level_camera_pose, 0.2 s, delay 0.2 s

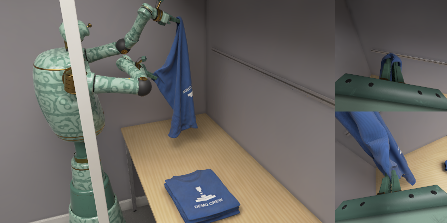R -101 559 1763, 78 53 34, 24 24 -94, 4. L 46 247 1830, 82 31 48, 45 17 -88, 6. Base. Camera 1072, -2 41 91, 100 4 0
R475640691578553534524524406004 L512562707582531548545517412006 B500500500

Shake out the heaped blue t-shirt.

R464627688561560551529543414004 L516564711585533540532528410007
